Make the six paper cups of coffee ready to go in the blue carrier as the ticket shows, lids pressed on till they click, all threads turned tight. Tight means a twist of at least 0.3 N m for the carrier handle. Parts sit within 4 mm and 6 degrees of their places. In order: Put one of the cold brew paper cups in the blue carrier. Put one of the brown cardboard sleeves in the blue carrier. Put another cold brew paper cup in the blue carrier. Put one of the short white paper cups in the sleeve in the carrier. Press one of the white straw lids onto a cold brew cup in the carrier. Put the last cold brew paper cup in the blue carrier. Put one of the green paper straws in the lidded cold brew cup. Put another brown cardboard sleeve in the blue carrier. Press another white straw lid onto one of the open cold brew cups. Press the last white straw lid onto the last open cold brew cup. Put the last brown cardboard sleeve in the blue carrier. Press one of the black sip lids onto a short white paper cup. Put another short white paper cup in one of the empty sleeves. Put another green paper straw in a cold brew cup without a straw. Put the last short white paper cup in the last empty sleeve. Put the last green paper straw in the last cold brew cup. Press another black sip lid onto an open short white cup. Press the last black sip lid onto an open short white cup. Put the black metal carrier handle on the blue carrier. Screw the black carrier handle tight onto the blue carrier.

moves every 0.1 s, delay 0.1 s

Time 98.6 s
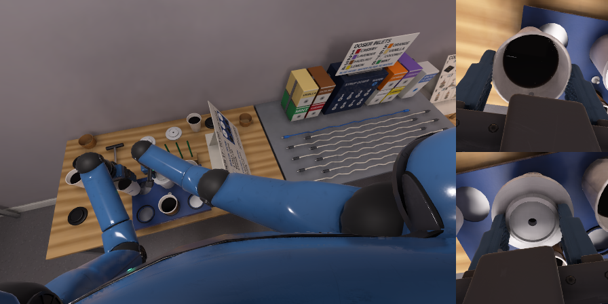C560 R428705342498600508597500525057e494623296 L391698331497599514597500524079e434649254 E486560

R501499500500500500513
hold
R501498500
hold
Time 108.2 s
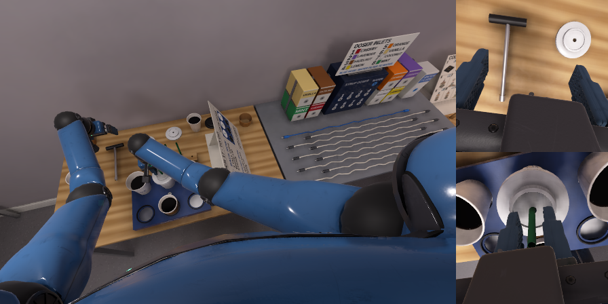C560 R428698342499600503597500524026e494623297 L363683381489590543597500525094e412627288 E486560

R501472500
R501469501500500499540
R504475504501500499540
R509483511501500500540
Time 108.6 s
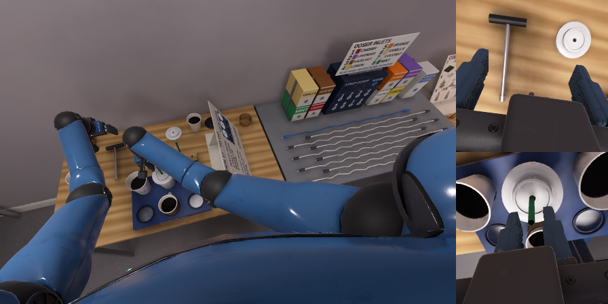C560 R428687342499600504597500524026e496625296 L363683381489590543597500525094e412627288 E486560

R519492523502500501540
R527498534504500501540
R533502538504500501539
R536503539504500501500
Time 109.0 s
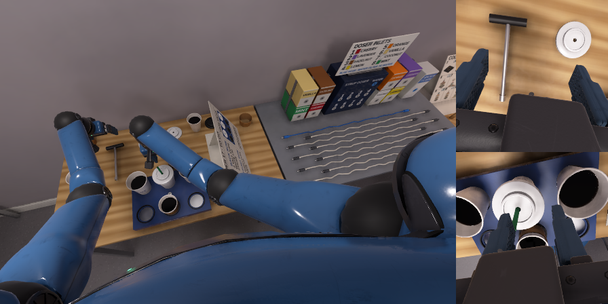C560 R436682351498600507597500524052e501627299 L363683381489590543597500525094e412627288 E486560

R536504539505500501500
R535504539505500501500
R534505539505500501500
R533507537504500501500
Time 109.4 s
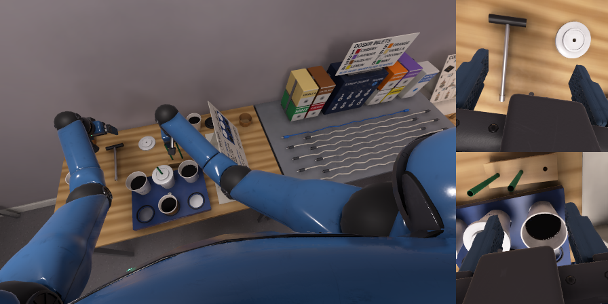C560 R451684369496599514597500524077e509631303 L363683381489590543597500525094e412627288 E486560

R527508529503500500500
R518507520503500500500
R509504510
R503500503 L500500499
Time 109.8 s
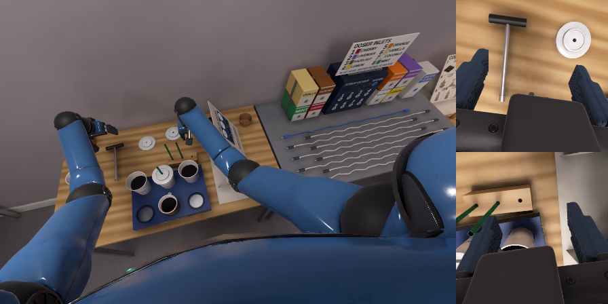C560 R463687382495598519597500524076e514631307 L363683381489590542597500525094e412627288 E486560

hold
hold
hold
B503503500
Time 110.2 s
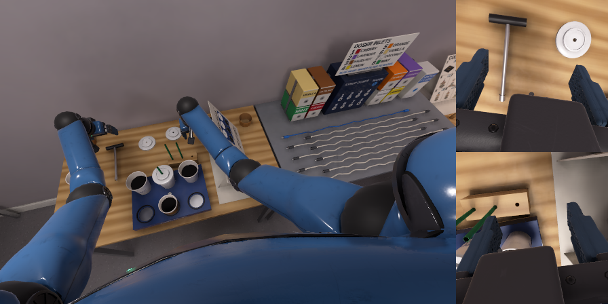C560 R464687383495598519597500524076e515631308 L363683381489590543597500525094e412627288 E486560

B507509500
B512516500
B516523500
B521529501
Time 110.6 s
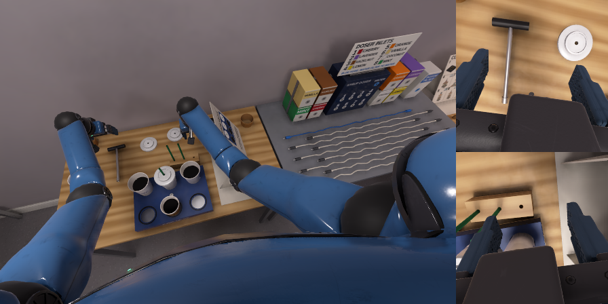C560 R463687383495598519597500524076e513631308 L362682381488590543597501525094e410627289 E486560

B524533501
B527536500
B528538500
B529539501
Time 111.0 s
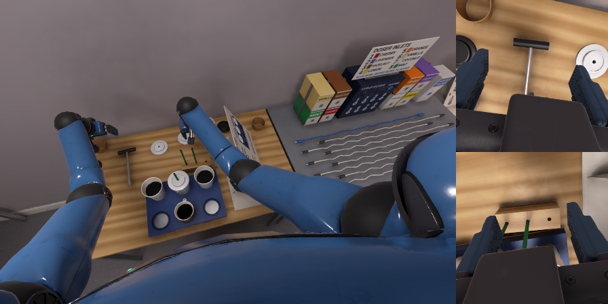C560 R464687383495598519597500524076e515631308 L363684381489590543597500525094e412627288 E486560

B529539501
B528538500
B526536500
B524533501
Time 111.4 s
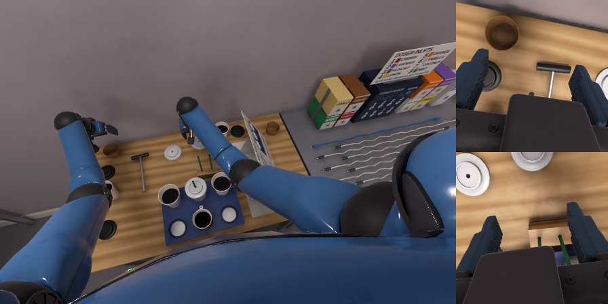C560 R464688383495598519597500524076e515631308 L363683380489590542597500525094e412627288 E486560

B521528501
B517523500
B513517500
B507510500
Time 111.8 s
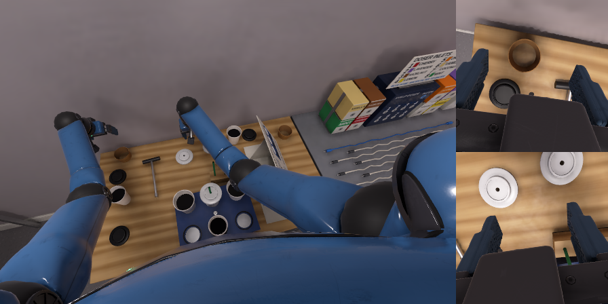C560 R464688383496598519597500524076e516631307 L363684380489590542597500525094e413627288 E486560

hold
hold
hold
hold
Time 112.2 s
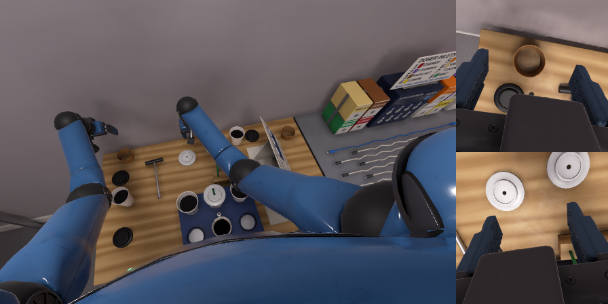C560 R464688383496598519597500524076e515631308 L363684380489590542597500525094e412627288 E486560

hold
hold
hold
hold
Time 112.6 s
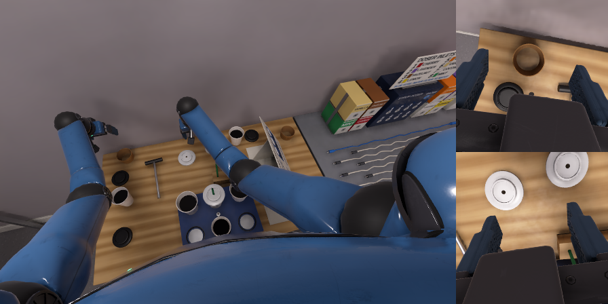C560 R464688383495598519597500524076e515631308 L363683381489590542597500525094e412627288 E486560

hold
hold
R501501500 L501501500
R500507500e500507500 L500507500e500507500
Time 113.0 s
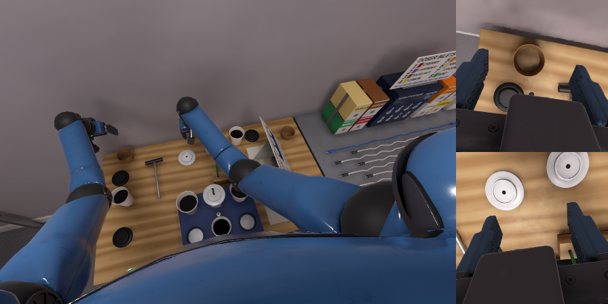C560 R464687383495598519597500524076e515631308 L363683381489590543597500525094e412627288 E486560

R499514500e500515500 L499514500e500515500
R499520500e500520500 L499520500e500520500
R500523500e500521500 L500524500e500520500
R501525500e500520500 L501525500e500520500
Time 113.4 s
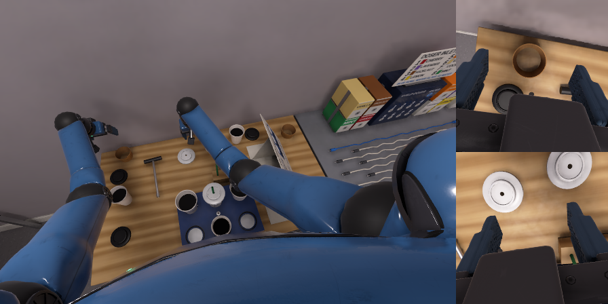C560 R464688383495598519597500524076e515631308 L363684381489590542597500525094e412627288 E486560

R501522499e500520500 L501521500e500520500
R500519499e500520500 L500518500e500520500
R500519500e500520500 L500519499e500520500
R500519500e500520500 L500519499e500520500
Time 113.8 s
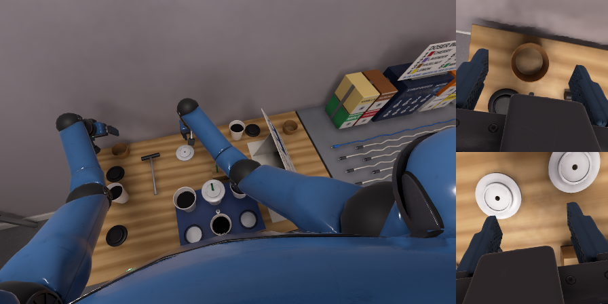C560 R464689383495598519597500524076e515631308 L363685381489590543597500525094e412627288 E486560

R500519500e500520500 L500519500e500520500
R500520500e500520500 L500520500e500520500
R500520500e500520500 L500520500e500520500
R500519500e500520500 L500520500e500520500
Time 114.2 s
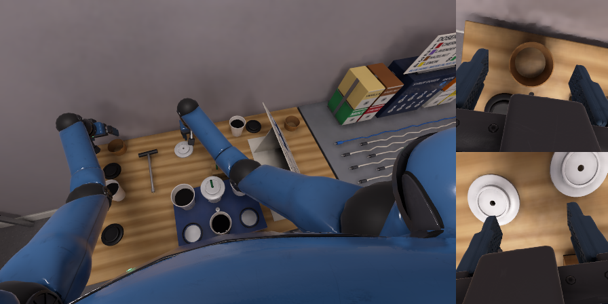C560 R464689383495598519597500524076e515631308 L363685381489590542597500525094e412627288 E486560

R500518499e500520500 L500518500e500520500
R500516499e500520500 L500516500e500520500
R500512500e500519500 L500512499e500520499
R500506500e500511500 L500506499e500512499
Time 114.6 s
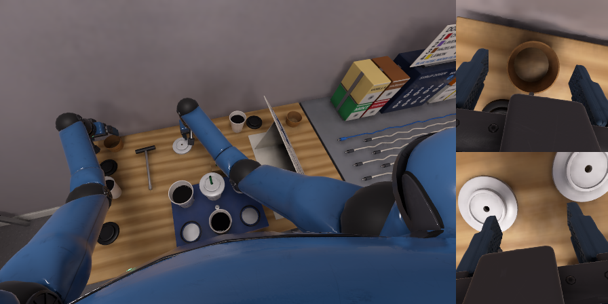C560 R464689383495598519597500524076e515631308 L363685381489590543597500525094e412627288 E486560

hold
hold
hold
hold
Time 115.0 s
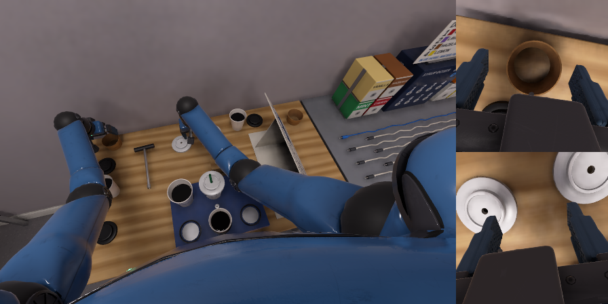C560 R464687383495598519597500524076e515631308 L363683380489590543597500525094e412627288 E486560

R507501505 L504508501
R515501511 L507517502
R524501518 L505523502
R530501523 L502524501
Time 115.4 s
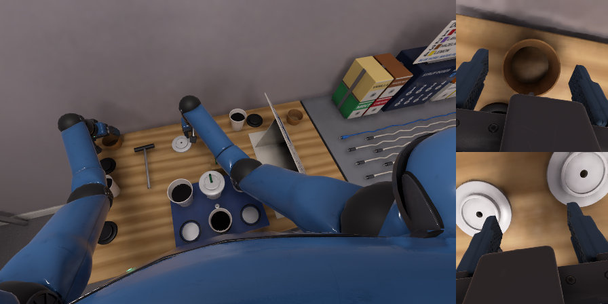C560 R467688385495598519597500524076e516631309 L364687381489590542597500525094e413627288 E486560

R529499524 L501519500
R525498520 L500512499500501500480
R517501513 L499505500
R509506506 L499502500
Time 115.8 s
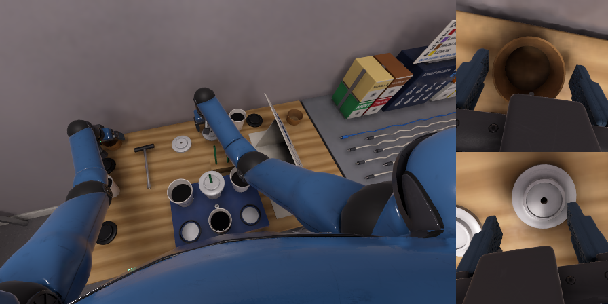C560 R479687395495598519597500524076e521629314 L365696381489590542597500524094e412626289 E486560

R504505503
hold
hold
hold
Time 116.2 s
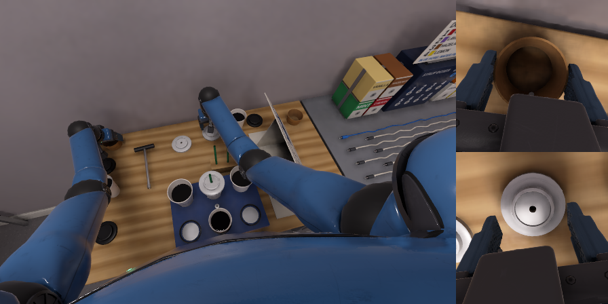C560 R481689397495598519597500524076e522629315 L364696381489590542597500524077e412625290 E486560

hold
L501499499
L502493498
L504487496500501500500
L513486487500505500500
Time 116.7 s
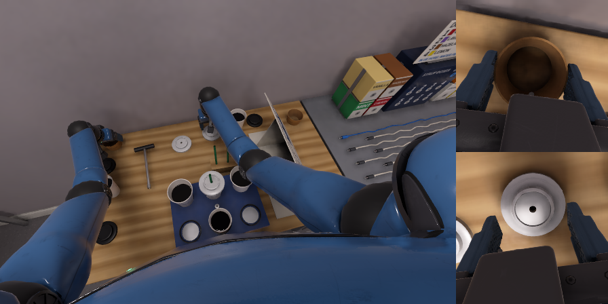C560 R481689397495598519597500524076e522629315 L365695381489590542597500524076e412626289 E486560

L524489475500510500500
L531492466500514500500
L535493462500515499500
L536495461500515499500
